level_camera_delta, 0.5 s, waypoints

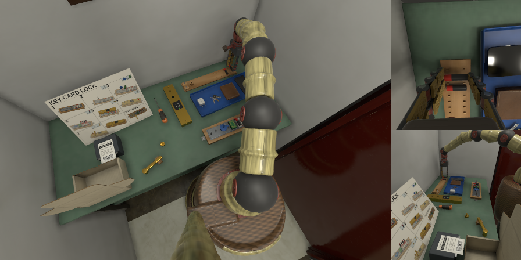R 240 884 839, -1 100 0, 40 0 -91, 49. Base. Camera 938, -1 92 38, 100 1 0

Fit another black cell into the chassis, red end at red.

R500425490505481499497 B500500500
